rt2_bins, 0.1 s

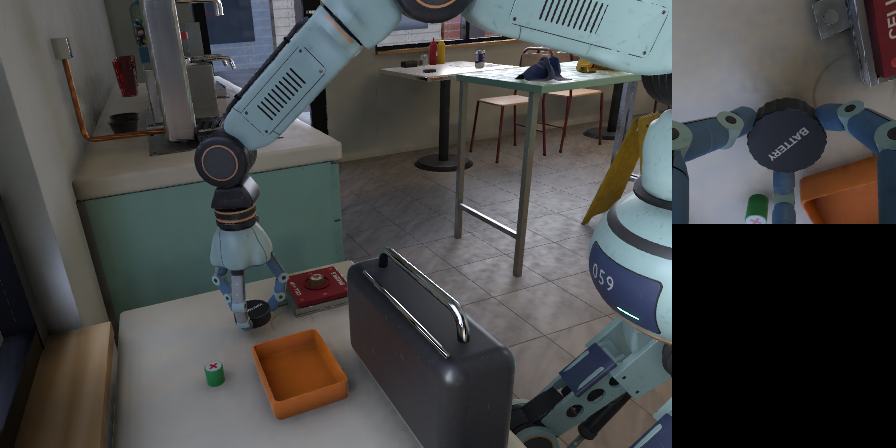R 587 -109 39, -1 1 -100, -77 64 1, 49, tips 0 -30 145, 29 17 146, -29 17 146. Base. Camera 526 574 458, -11 -92 -39, -99 15 -6

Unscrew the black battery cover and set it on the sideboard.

0 128 128 123 128 128 128 193 128 128 128 128 128 128 128 128 128 128 128 128
